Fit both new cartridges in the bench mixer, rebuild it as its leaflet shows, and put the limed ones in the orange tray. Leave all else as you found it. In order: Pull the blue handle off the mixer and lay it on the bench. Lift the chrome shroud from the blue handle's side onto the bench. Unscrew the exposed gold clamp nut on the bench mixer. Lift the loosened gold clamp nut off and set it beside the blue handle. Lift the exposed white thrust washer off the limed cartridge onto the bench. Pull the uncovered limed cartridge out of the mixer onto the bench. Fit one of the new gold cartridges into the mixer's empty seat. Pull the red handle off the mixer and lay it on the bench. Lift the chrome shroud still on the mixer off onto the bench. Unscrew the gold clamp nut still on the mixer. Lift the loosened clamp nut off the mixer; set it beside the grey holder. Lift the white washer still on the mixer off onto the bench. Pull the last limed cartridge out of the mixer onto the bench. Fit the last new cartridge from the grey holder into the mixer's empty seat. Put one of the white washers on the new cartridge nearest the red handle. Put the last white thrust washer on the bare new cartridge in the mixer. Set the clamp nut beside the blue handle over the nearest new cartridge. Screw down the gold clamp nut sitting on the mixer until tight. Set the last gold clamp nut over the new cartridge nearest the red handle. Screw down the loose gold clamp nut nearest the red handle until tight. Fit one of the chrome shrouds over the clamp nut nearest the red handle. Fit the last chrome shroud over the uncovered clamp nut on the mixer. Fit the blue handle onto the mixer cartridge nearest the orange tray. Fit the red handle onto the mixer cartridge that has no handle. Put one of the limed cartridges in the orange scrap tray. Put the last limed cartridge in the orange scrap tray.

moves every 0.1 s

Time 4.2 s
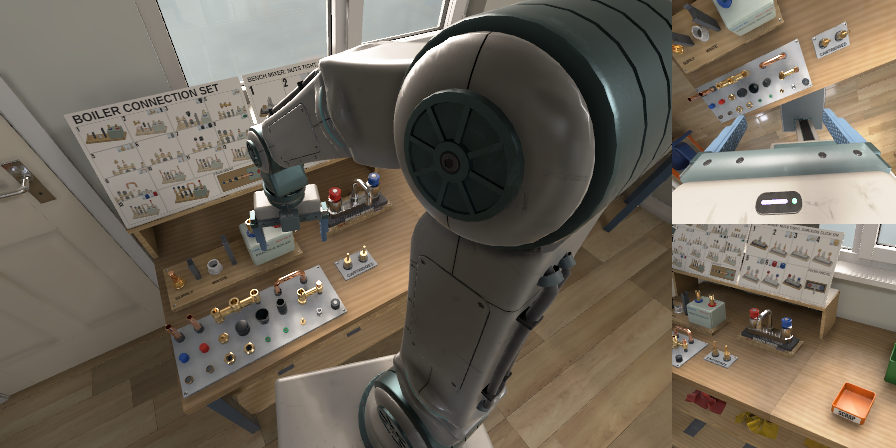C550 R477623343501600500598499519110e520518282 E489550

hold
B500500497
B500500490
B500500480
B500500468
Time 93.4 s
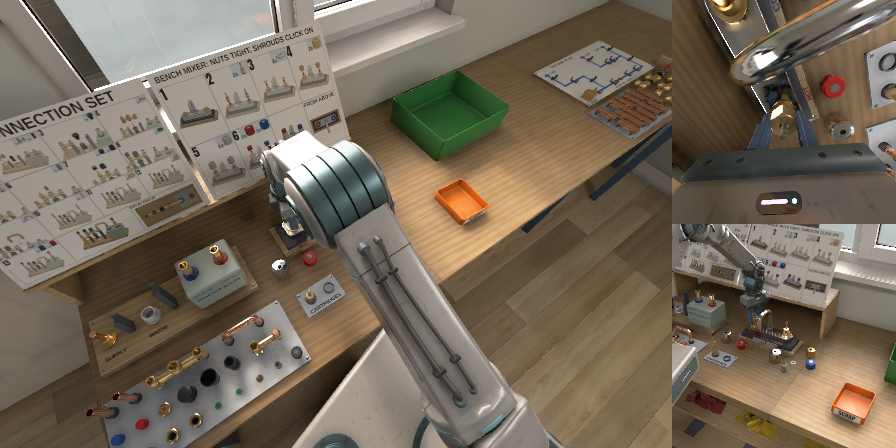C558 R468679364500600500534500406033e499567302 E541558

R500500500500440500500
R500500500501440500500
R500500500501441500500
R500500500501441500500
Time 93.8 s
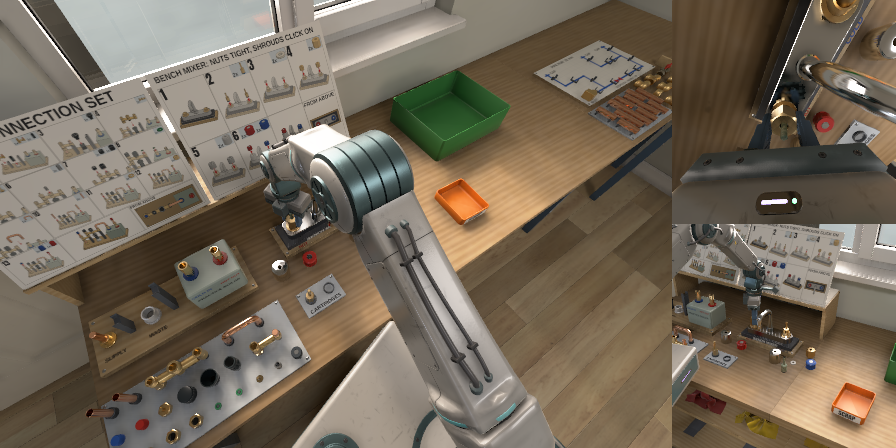C558 R468679364500600499593500463033e505566307 E541558

R500500500501441500500
R500500500501441500500
R500500499501441500500
R500500499501441501500
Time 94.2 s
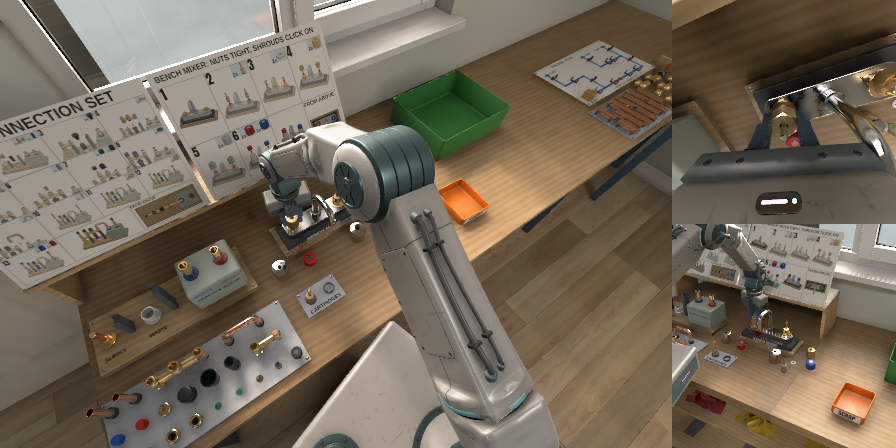C558 R468679365501600499590500544033e512567311 E541558

R500501499501441501500
R500501499501441501500
R500501499500441501500
R500501499500441501500
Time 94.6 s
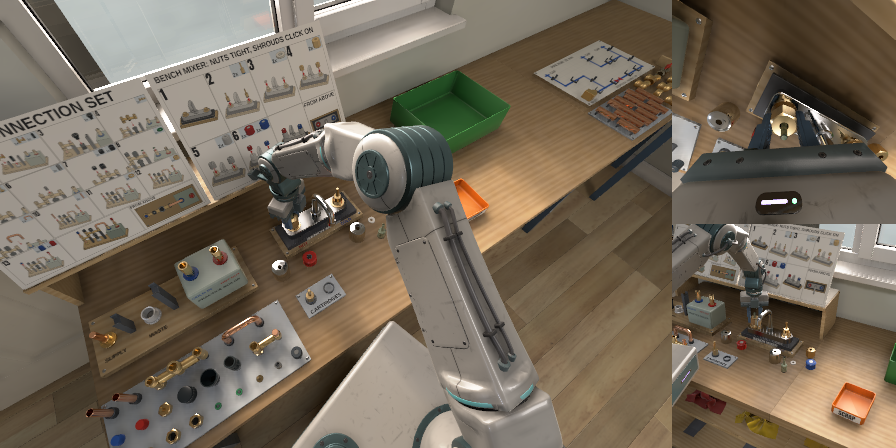C558 R468679365501600500528500596033e518570314 E541558

R500501499500441501500
R500501499500440501500
R500501499500440501500
R500501499500441501500
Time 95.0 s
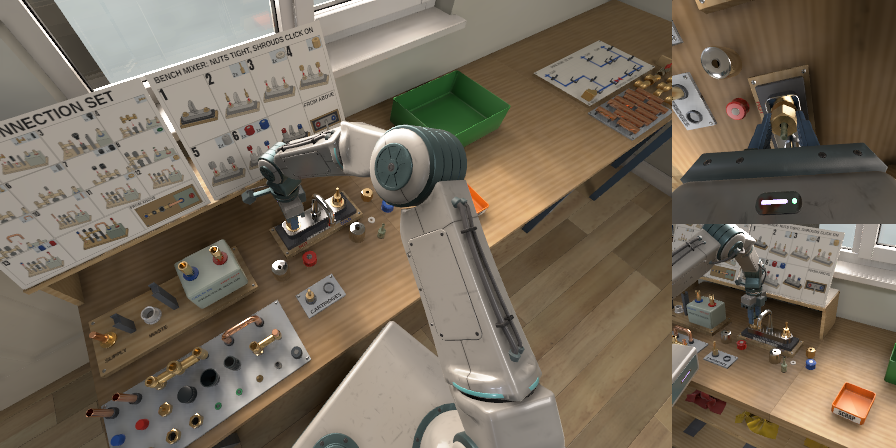C558 R468678365501600500447501585033e524573318 E541558

R500501500500443501500
R500501500500460501500
R500501500500482501500
hold
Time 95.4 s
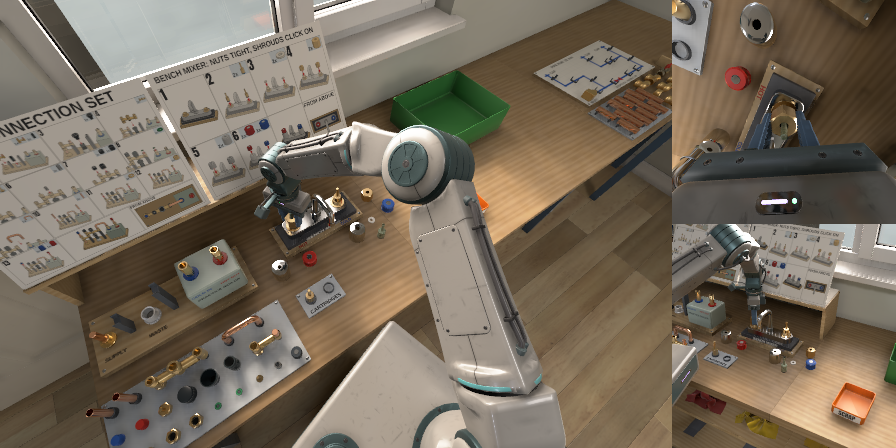C558 R468678365501600500410501543033e528575320 E541558

hold
R500501500500500501512
hold
R500500499499502501500
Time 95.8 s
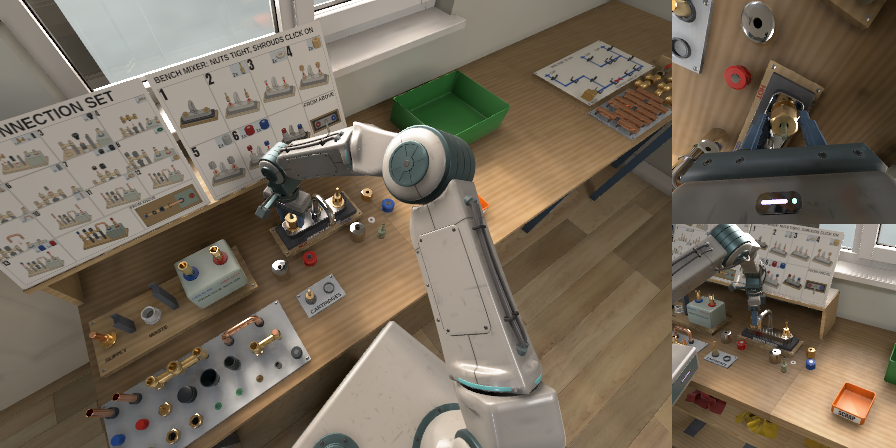C558 R468679365501600500409500542045e529575320 E541558

R499499499499519500500
R500500500500541500500
R500500500500555500500
R501499500500559500500
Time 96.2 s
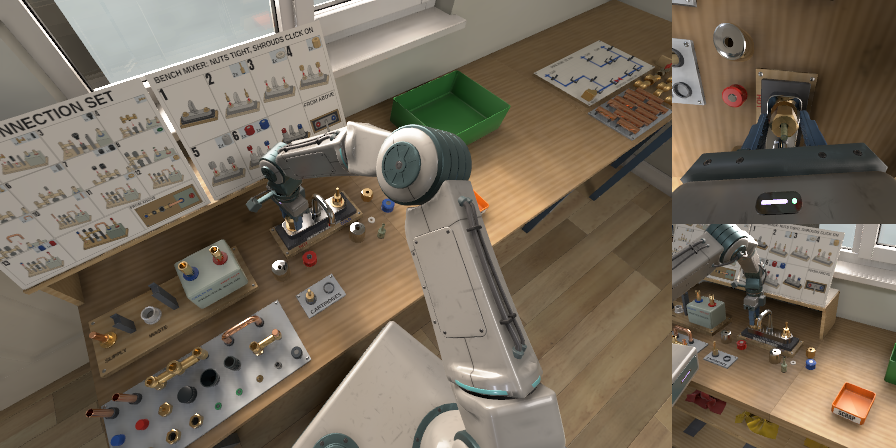C558 R468679365500600500431500572045e526573318 E541558

R500499500500559500500
R500500500500559500500
R500500500499559500500
R500499500499559500500
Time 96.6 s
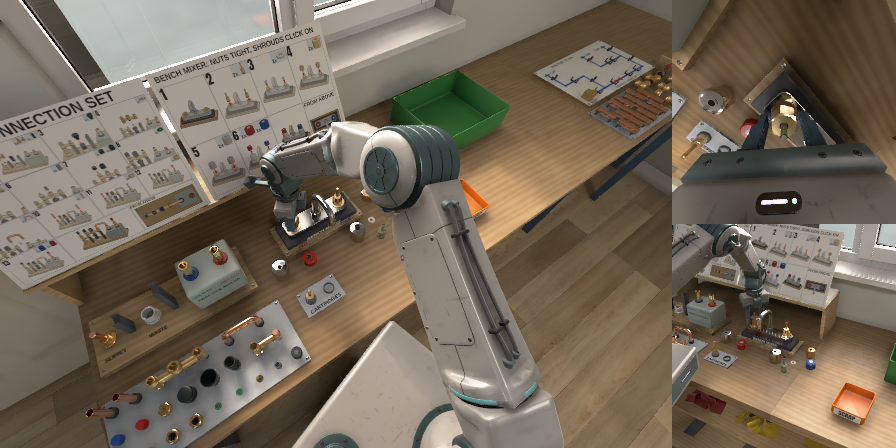C558 R468679365500600500518500598045e519570315 E541558

R500499500500559500500
R500499500500559499500
R501500500500559500500
R500500500500559500500
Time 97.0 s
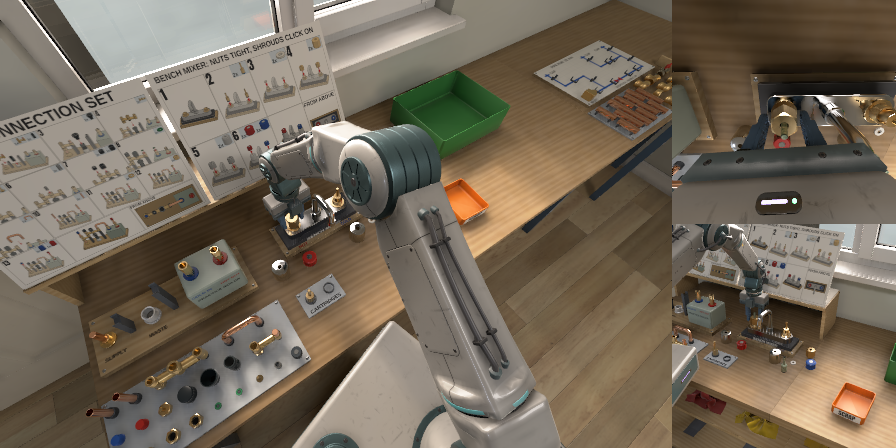C558 R468679365500600500585500552045e512567311 E541558

R501500500500559500500
R500500500500559500500
R500500500500559500500
R500499500500559500500
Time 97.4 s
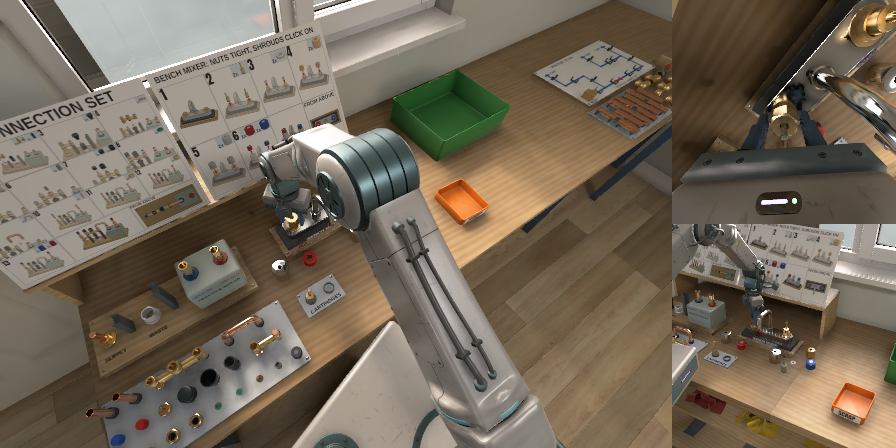C558 R468679364500600500596500472045e505566306 E541558

R500499500500559500500
R501500500500559501500
R501500500500559501500e488501493
R501500500500557500500
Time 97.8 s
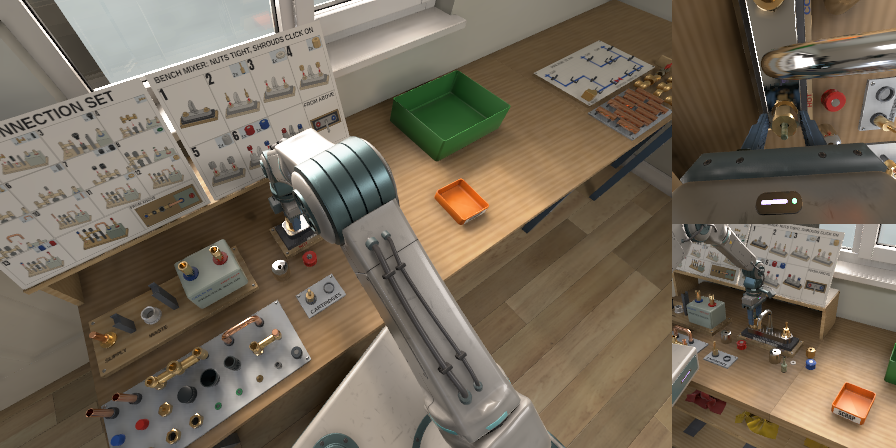C558 R468679365500600500543500410045e499566303 E541558

R500500500500540500500
R499500500500518500500
hold
R501500500500500500460
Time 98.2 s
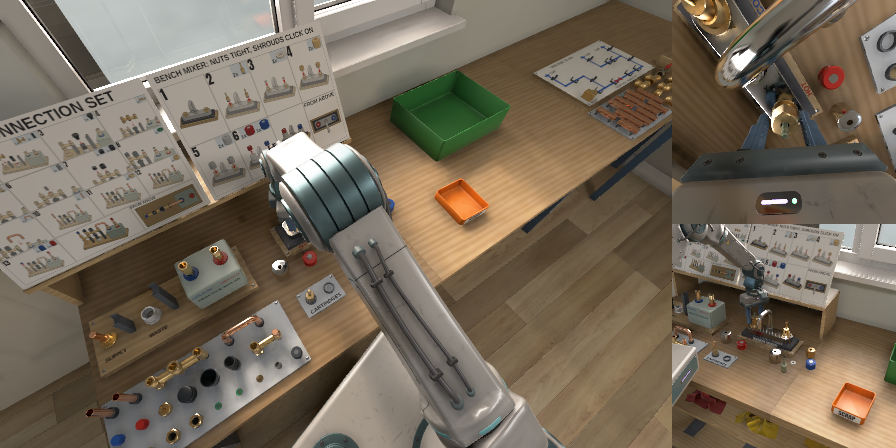C558 R468679365500600500508500400045e497567301 E541558

R501500499500499500460
R500499500500499500460
R500499501500500500490
R500499501500499500490
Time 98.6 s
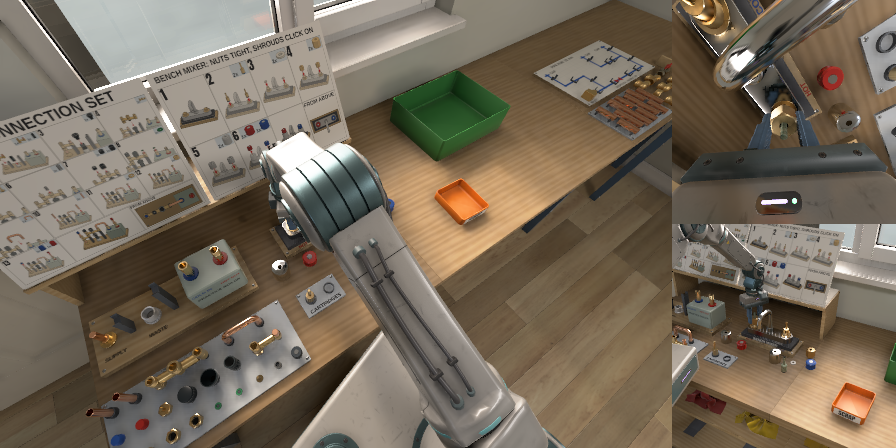C558 R468679364500600499508499400033e497567301 E541558

R500499501500481500490
R500499501500458500500
R500499501500444500500
R500499501500441500500
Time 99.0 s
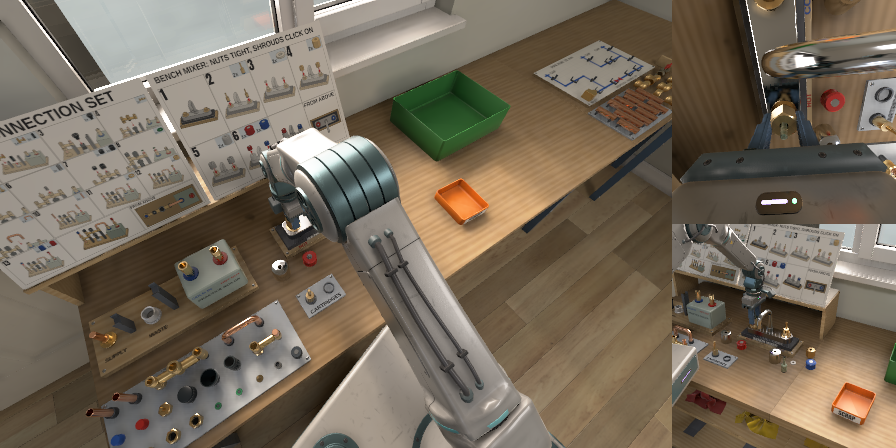C558 R468679364500600500553499415033e500566304 E541558

R500499500500441500500
R500499500500440500500
R500499500500440500500
R500499500501441500500
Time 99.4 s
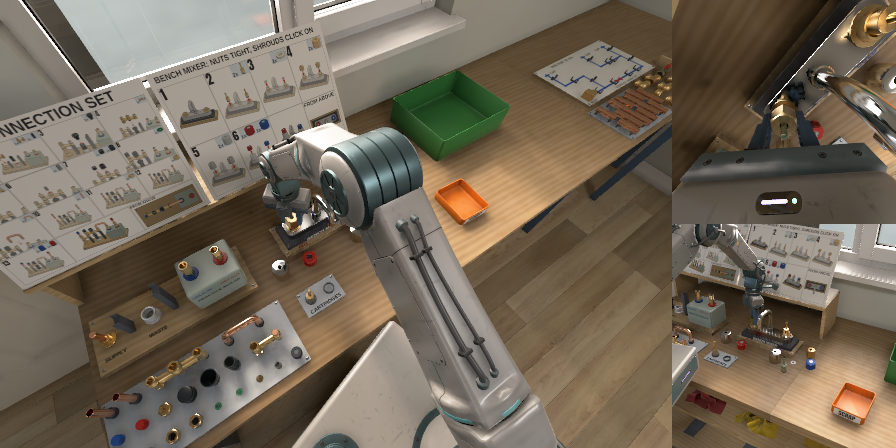C558 R468679364500600500600500493033e507566308 E541558

R500499500501441500500
R500499500500441500500
R500500500500441500500
R500500500501441501500
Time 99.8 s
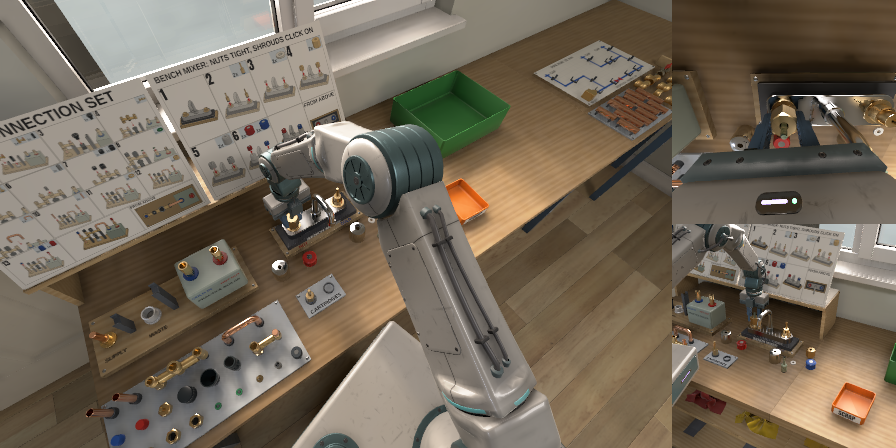C558 R468679365501600500572500569033e514568312 E541558

R500500500500441501500
R500500500500441501500
R500500500500441501500
R500500499500440501500
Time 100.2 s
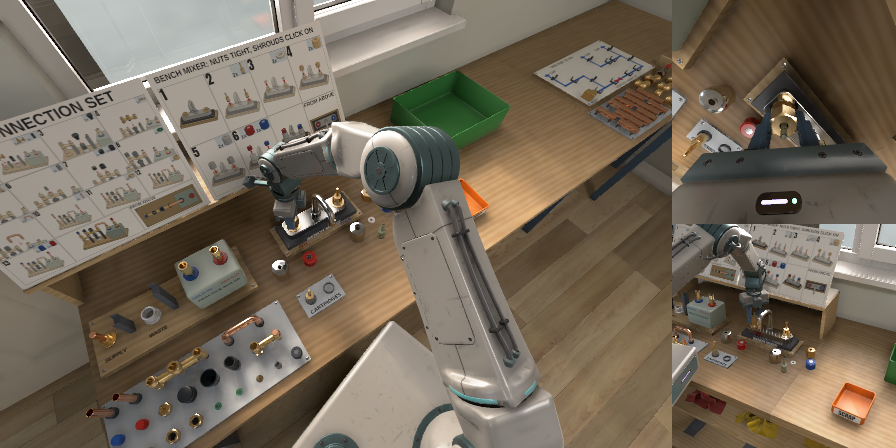C558 R468678365501600500497500600033e520570315 E541558

R500500499500440501500
R500500499500441501500
R500500499500441501500
R500500499500443501500
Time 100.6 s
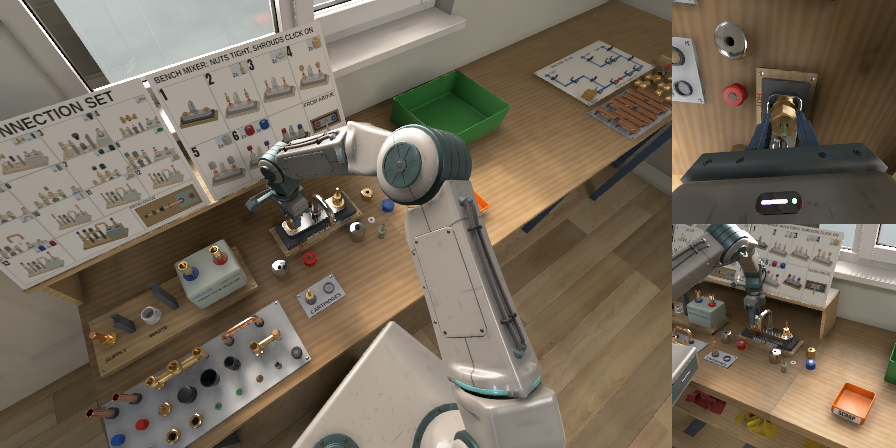C558 R468678365501600500423501564033e526574319 E541558

R500500499500460501500
R500500499500482501500
hold
hold
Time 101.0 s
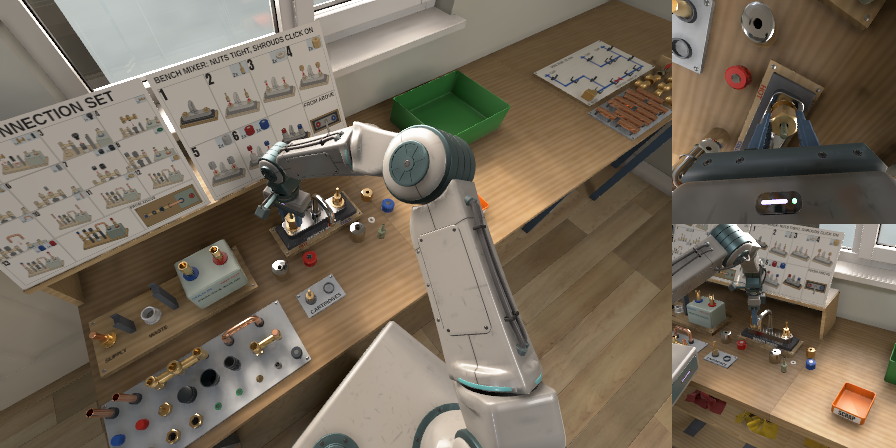C558 R468678365501600500409501542033e529575320 E541558

R500500499500500501512
hold
hold
hold
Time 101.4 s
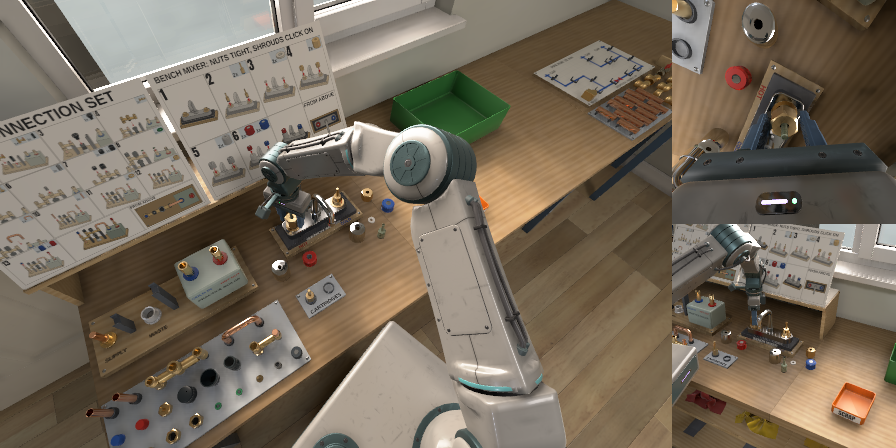C558 R468678365500600500409500542045e529575320 E541558

R499500500500502500500
R500500500500518500500
R500500500499538500500
R500499500499552500500
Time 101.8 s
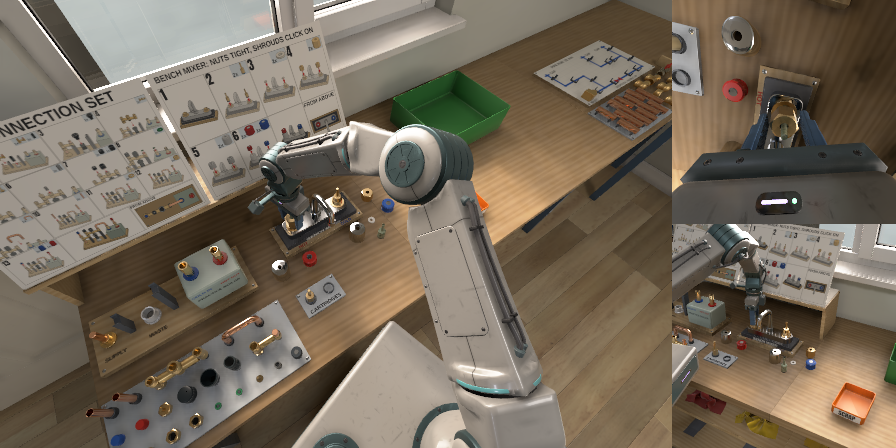C558 R468678364500600500423500564045e527574319 E541558

R500499500500555500500
R500499500500555500500
R501500500500555500500
R501500501500556500500
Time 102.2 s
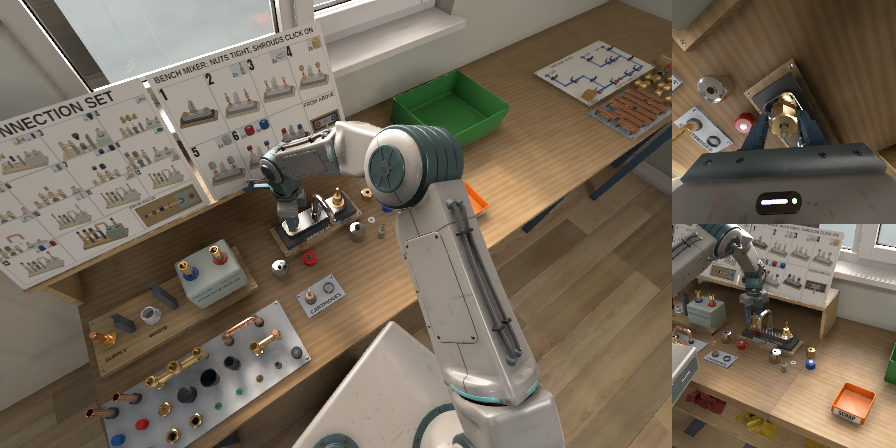C558 R468678365500600500500500600045e522570316 E541558

R500500500499556500500
R500500500499555500500
R500499500500555499500
R500499500500555499500
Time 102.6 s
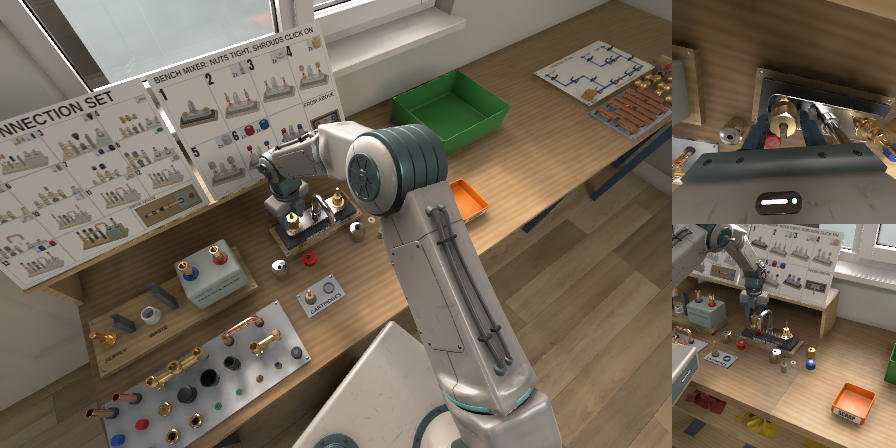C558 R468678364500600500571500570045e515568312 E541558

R500499500500555500500
R501500500500555500500
R501500500500555500500
R500500500500555500500
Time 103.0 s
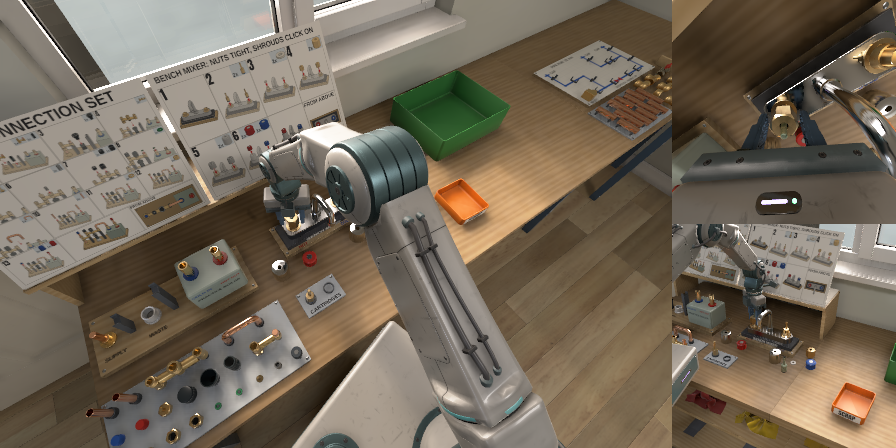C558 R468678365500600500600500500045e509566309 E541558

R500499500500554500500
R500499500500538500500
R500500500500517500500
hold
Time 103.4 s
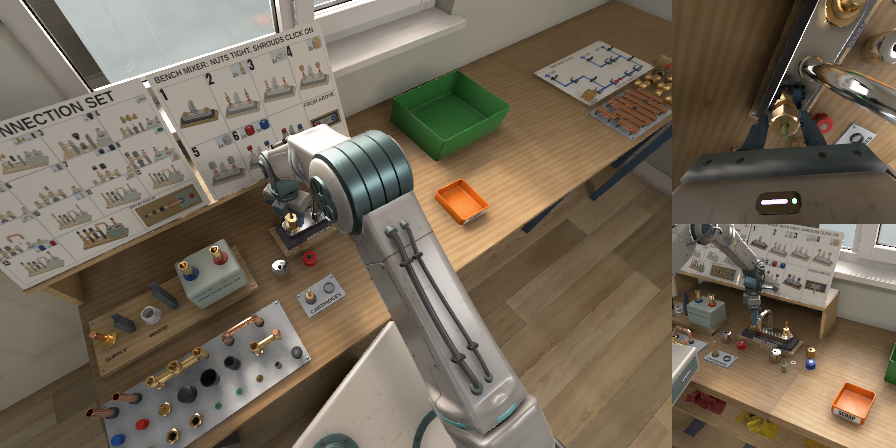C558 R468678365500600500590500457045e504566306 E541558

R501500500500500500460
R500499500500499500460
R500499500500500500466
hold
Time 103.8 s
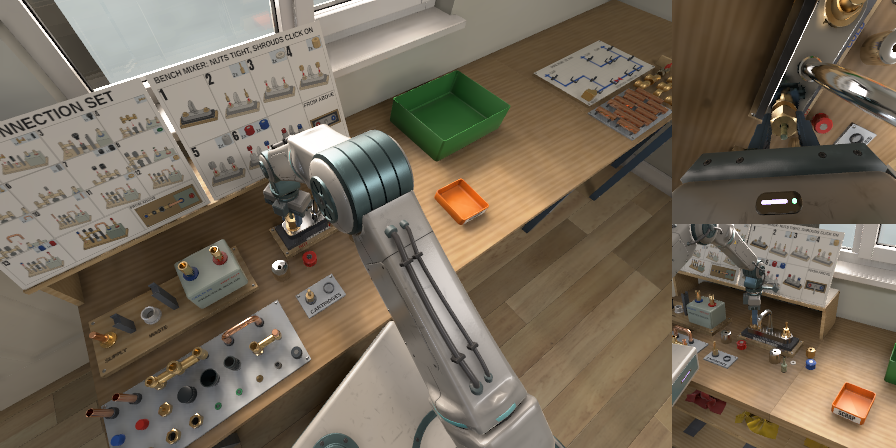C558 R468678365501600500590499457033e504566306 E541558

R500499500500499500500
R500498500500493501500
R500496500500484500500
R500496500500468500500
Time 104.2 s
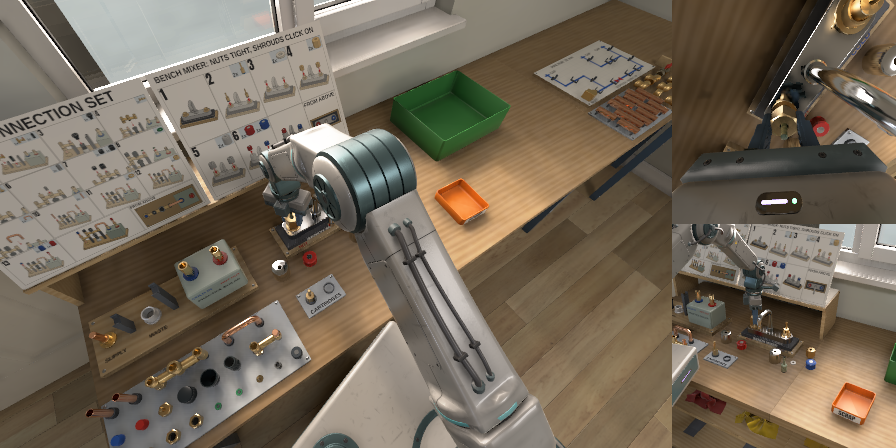C558 R468678364501600500596499471033e505566306 E541558

R500496499500453501500
R500496499500445500500
R500496499500443500500
R500496499500442501500
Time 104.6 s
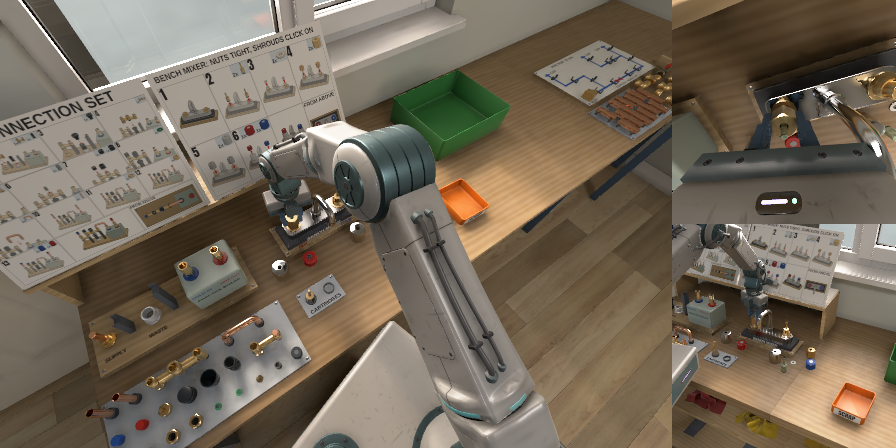C558 R468678364501600500589500546033e511567310 E541558

R500496499500442500500
R500497499500442500500
R500497499500442501500
R501497499500442501500
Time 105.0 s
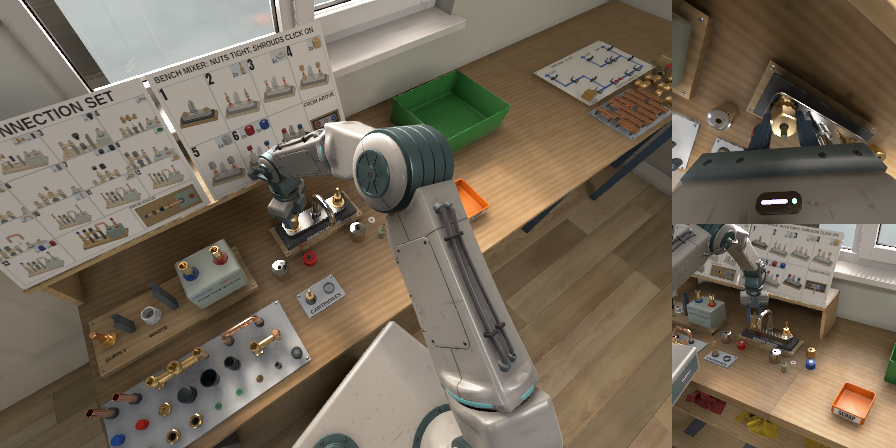C558 R468678364501600500526500597033e518569314 E541558

R501497499500443501500
R501497499500443501500
R500497499500442501500
R500497499500442501500
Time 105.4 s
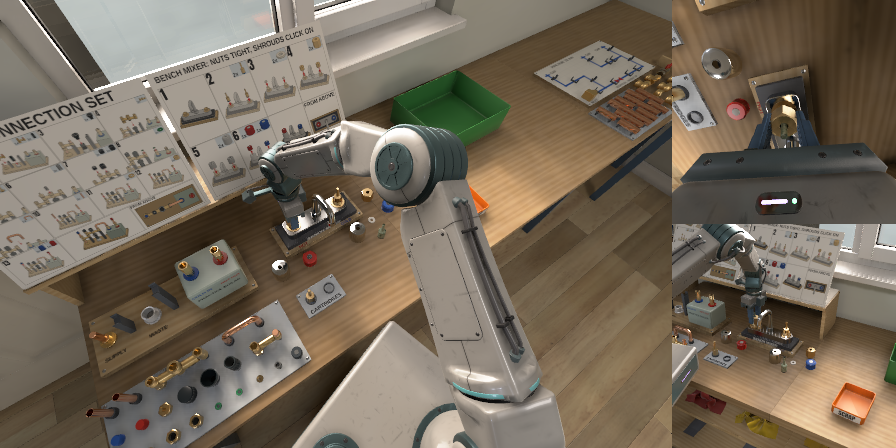C558 R468678364501600500448501585033e524572317 E541558

R500497500500444501500
R501498500500461501500
R501501499500482500500
hold
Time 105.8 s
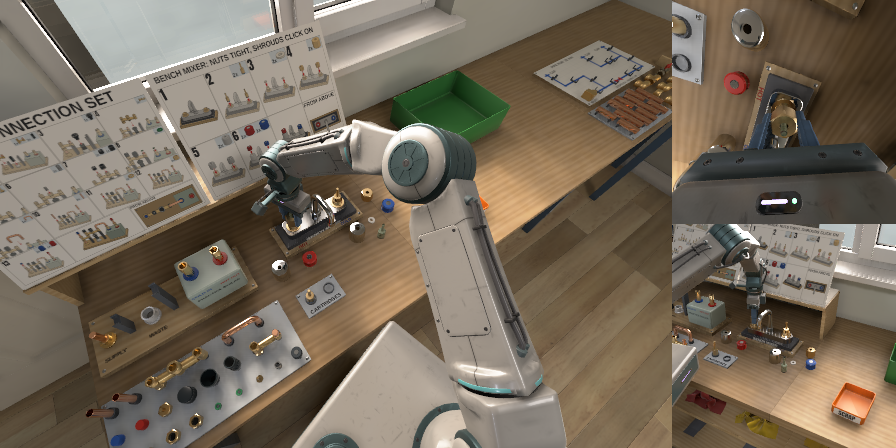C558 R468677365500600500416500554033e528574319 E541558

hold
hold
hold
R500489500500505500500
R500477500500511500500
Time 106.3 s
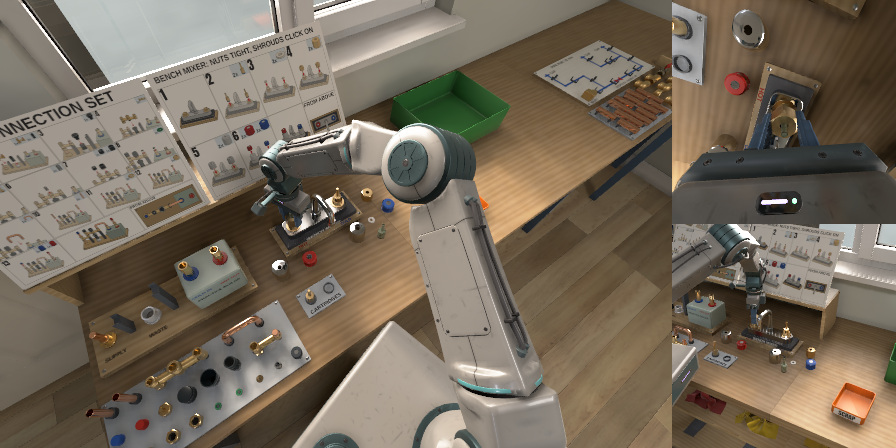C558 R468676364500600500417500555033e528573319 E541558

R500462500500513500500e505480492
R501454498500513500500
R507454495500513500500
R515460489500514500500
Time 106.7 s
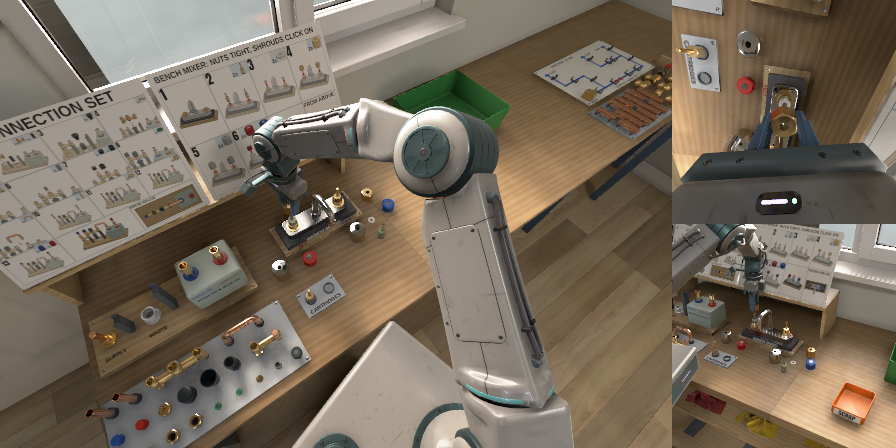C558 R468662364500600500427500568033e531563314 E541558

R527472482499514500500
R537482476499513500500
R543494471500513500500
R544503470500513500500
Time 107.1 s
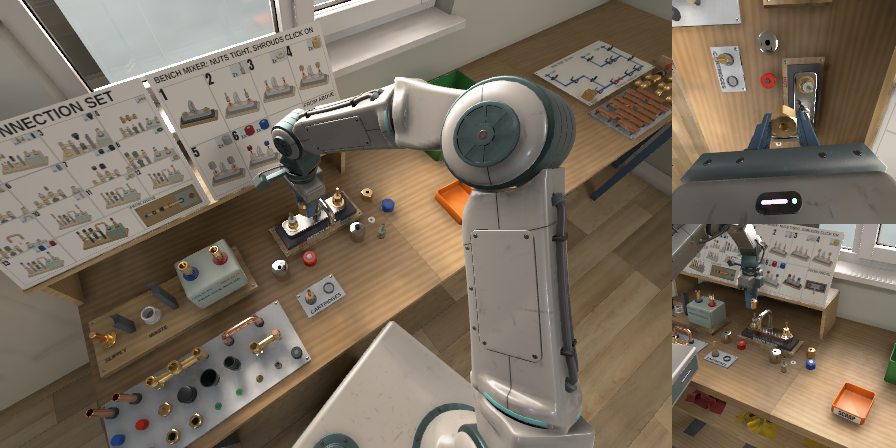C558 R482652355500600500443500582033e540549306 E541558

R542515470499513500500
R540523473499513500500
R536532476499513500500
R531537479500514500500
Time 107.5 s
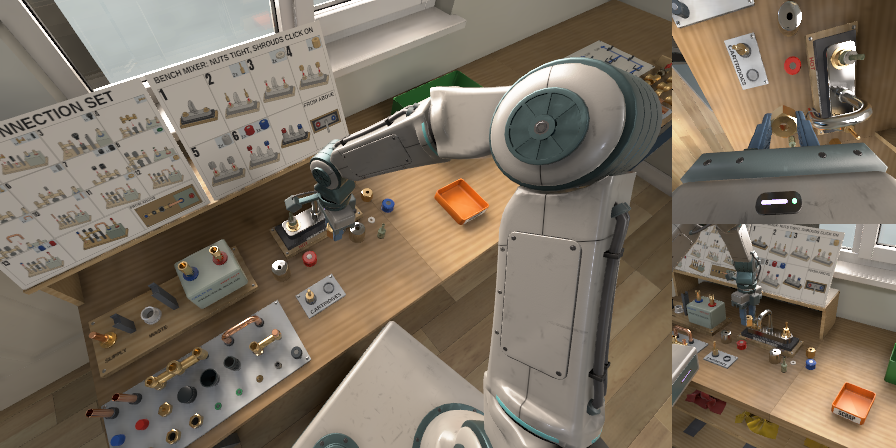C558 R499660343500600500460500591033e547542301 E541558

R525544482500514500500
R519547487500513499500
R513551491500513499500
R508552494500513500500
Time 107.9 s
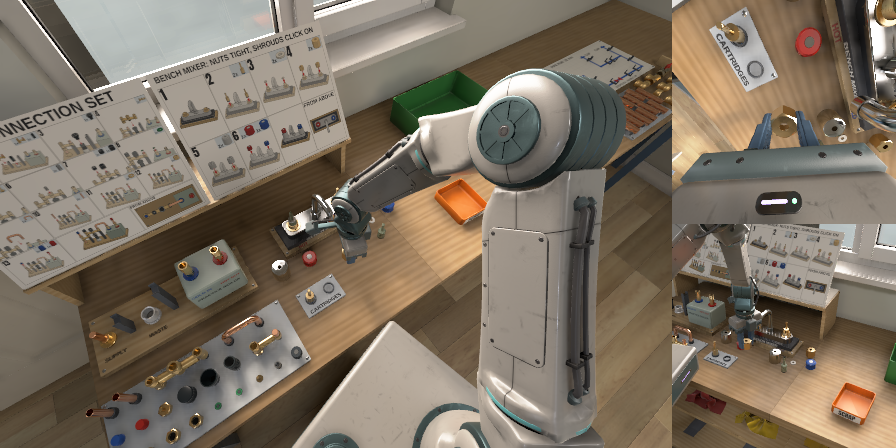C558 R507680338500600500478500598033e543548306 E541558

R504547497500513500500
R501538499500513500500
R500524500500513500500
R500513500500512500500
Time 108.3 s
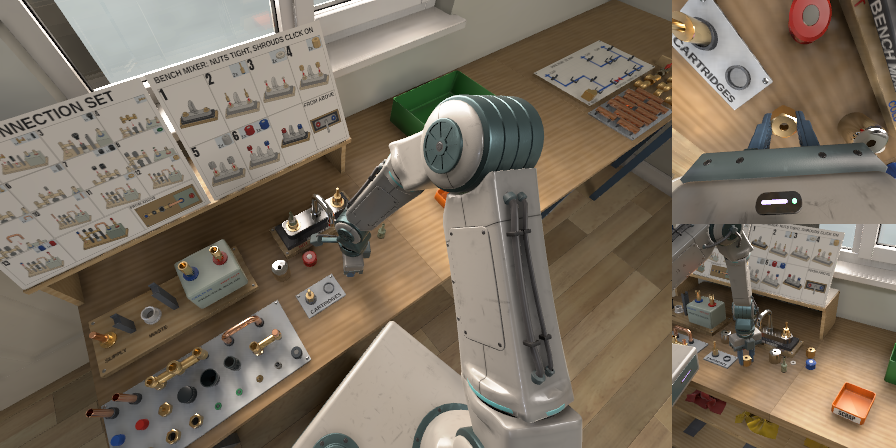C558 R508696337500600500497500600033e536558312 E541558

R500504501501508500500
R500501500
hold
hold
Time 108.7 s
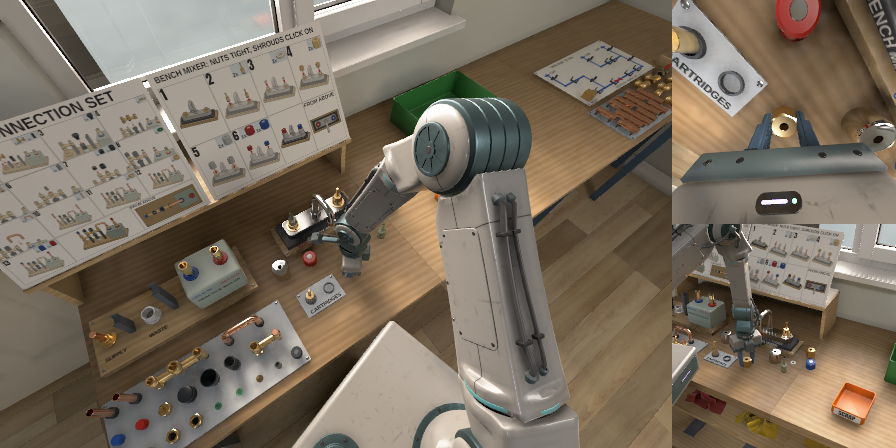C558 R508697337500600500504500600033e534558312 E541558

R500500500500500500519
R500497500
R500483500500505500500
R500465500500510500500
